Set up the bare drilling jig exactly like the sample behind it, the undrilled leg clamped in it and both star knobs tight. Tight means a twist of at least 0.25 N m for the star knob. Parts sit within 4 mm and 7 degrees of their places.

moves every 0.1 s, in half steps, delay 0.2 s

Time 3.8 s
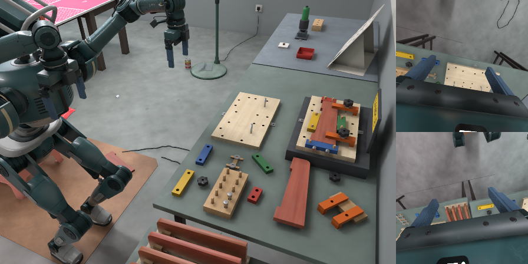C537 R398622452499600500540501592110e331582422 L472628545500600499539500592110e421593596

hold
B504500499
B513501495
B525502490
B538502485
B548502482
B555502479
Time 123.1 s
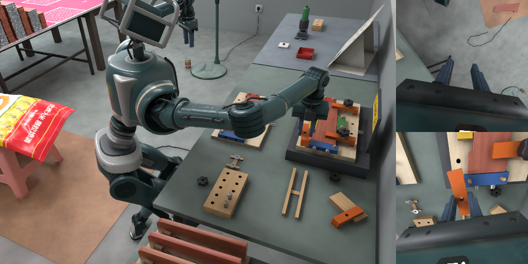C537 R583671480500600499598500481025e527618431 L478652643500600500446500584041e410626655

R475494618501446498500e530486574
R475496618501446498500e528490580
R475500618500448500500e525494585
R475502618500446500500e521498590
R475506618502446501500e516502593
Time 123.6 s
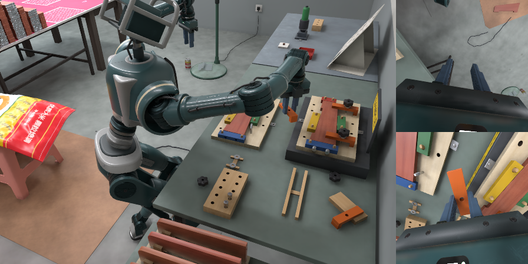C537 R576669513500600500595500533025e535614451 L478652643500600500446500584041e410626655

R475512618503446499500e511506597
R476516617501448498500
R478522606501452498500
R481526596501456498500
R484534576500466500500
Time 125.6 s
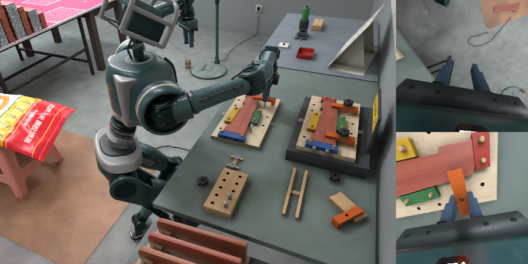C537 R566689565500600499539501592025e538626496 L478652643500600500446500584041e410626655

hold
R500502500
hold
hold
R500502500500500500513
hold
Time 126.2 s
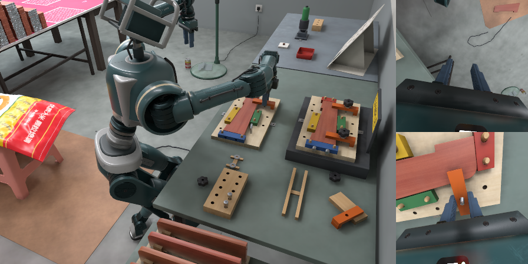C537 R566693565500600499539501592025e538629497 L478652643500600500446500584041e410626655

hold
hold
R500488500
R501468498
R504450481501508503500
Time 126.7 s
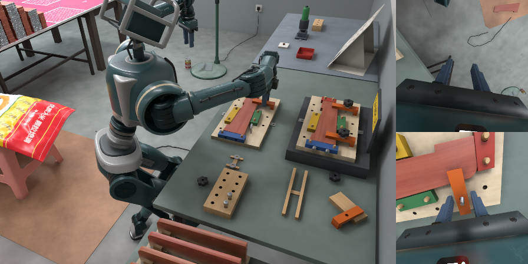C537 R566694565500600499539501592038e538629497 L478652643500600500446500584041e410626655

R510440454502520504500e504458455
R516444424502532504500e507460425
R520454400503540507500
R522468389504546508500
R524476386505550506500
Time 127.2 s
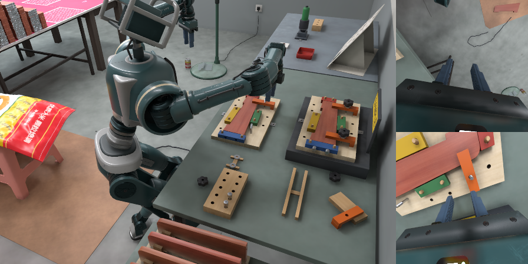C537 R568680553498600501555500584038e539621487 L478652643500600500446500584041e410627655

R526482384505550506500
R527486383505548506500
R527490383505548506503e476498401
R527492383507550505500
R527494383506550502500
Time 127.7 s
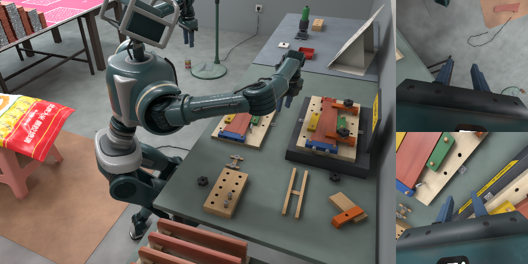C537 R575674521495599509587500550038e538619456 L478652643500600500446500584041e410627655

R527498383506548502500
R528498384508548503500
R530500382508550503500
R530502382507550500500
R530504382506550499500e457514446
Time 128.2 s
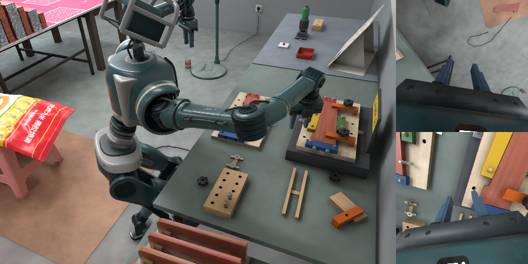C537 R582673488499598518600500504041e528623431 L478652643500600500446500584041e410626655

R530506382506548499500
R530508382507548497500
R530510382507550497500
R531512380507550497500
R530516382506548495500
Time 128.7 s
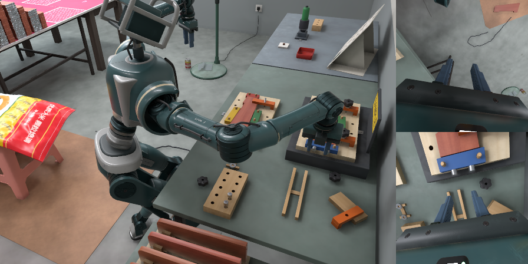C537 R590675456510597523591500458041e517628417 L478652643500600500446500584041e410627655

R530522382505548493500
R529526387503546495500
R528530395503544495500
R524534412503536495500
R517538432502528497500e499502502
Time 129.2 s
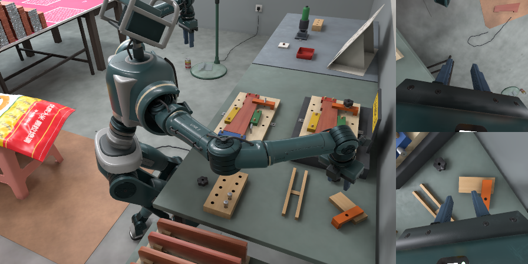C537 R598680424524595520563501422041e510633411 L478652643500600500446500584041e410627655

R512538455499520497500
R508536474499510497500
R503530488501504498500
hold
hold
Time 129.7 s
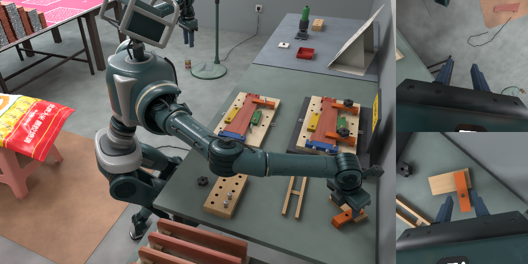C537 R601691409530594516546501411041e511635411 L478652643500600500446500584041e410626655

R500498500498500499500
hold
hold
R499512502499502502500
R498522503
